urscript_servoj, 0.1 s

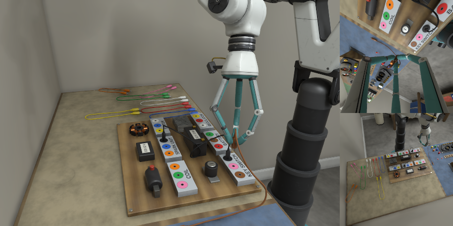R joints 112 26 -122 125 -103 48 121, 383 31 151, 21 26 -94, -93 34 -11, 7, tips 0 -10 198, 8 4 199, -10 3 198. Torso joints 466. Base. Camera 785 384 474, -48 -76 -44, -85 53 0
servoj([1.9514, 0.4517, -2.1207, 2.1741, -1.7925, 0.8361, 2.1190])
rq_move(244)
set_thumb([0.000, -0.010, 0.198])
set_index([0.008, 0.004, 0.199])
set_middle([-0.010, 0.003, 0.198])
set_torso([0.466])
set_base([0.000, 0.000, 0.0000])

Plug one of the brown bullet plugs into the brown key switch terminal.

servoj([1.8412, 0.4080, -2.1435, 2.2160, -1.9997, 0.8602, 2.2946])
rq_move(255)
set_thumb([0.000, 0.002, 0.194])
set_index([-0.006, -0.005, 0.193])
set_middle([0.004, -0.007, 0.191])
